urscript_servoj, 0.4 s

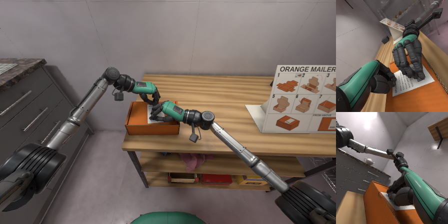R joints 31 26 -41 90 117 -36 -74, 502 63 868, 16 77 -62, 30 56 77, 0, tips 15 45 123, 23 52 126, 4 50 125, -13 50 122, -28 50 109. L joints 51 23 -32 76 79 -73 -53, 583 65 872, 7 -24 -97, -24 94 -25, 0, tips 15 -47 122, 21 -54 126, 4 -49 124, -13 -51 121, -27 -53 109. Torso joints 235. Base. Head 0 39. Camera 142 0 1286, 69 0 -73, 0 -100 0
servoj([0.5494, 0.4491, -0.7093, 1.5784, 2.0454, -0.6272, -1.2979]) # right
rq_move(255) # right
set_thumb([0.015, 0.045, 0.123]) # right
set_index([0.023, 0.052, 0.126]) # right
set_middle([0.004, 0.050, 0.125]) # right
set_ring([-0.013, 0.050, 0.122]) # right
set_little([-0.028, 0.050, 0.109]) # right
servoj([0.8916, 0.4028, -0.5506, 1.3340, 1.3723, -1.2696, -0.9288]) # left
rq_move(255) # left
set_thumb([0.015, -0.047, 0.122]) # left
set_index([0.021, -0.054, 0.126]) # left
set_middle([0.004, -0.049, 0.124]) # left
set_ring([-0.013, -0.051, 0.121]) # left
set_little([-0.027, -0.053, 0.109]) # left
set_torso([0.235])
set_base([0.000, 0.000, 0.0000])
set_head([-0.0016, 0.6816])

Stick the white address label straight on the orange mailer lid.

servoj([0.5526, 0.4398, -0.7162, 1.5668, 2.0413, -0.6266, -1.2964]) # right
rq_move(254) # right
set_thumb([0.016, 0.049, 0.122]) # right
set_index([0.021, 0.047, 0.124]) # right
set_middle([0.004, 0.048, 0.124]) # right
set_ring([-0.013, 0.050, 0.121]) # right
set_little([-0.028, 0.052, 0.109]) # right
servoj([0.8901, 0.3989, -0.5537, 1.3234, 1.3723, -1.2690, -0.9353]) # left
set_thumb([0.016, -0.058, 0.118]) # left
set_index([0.020, -0.044, 0.122]) # left
set_middle([0.005, -0.046, 0.123]) # left
set_base([0.000, 0.000, 0.0001])
set_head([-0.0003, 0.6814])
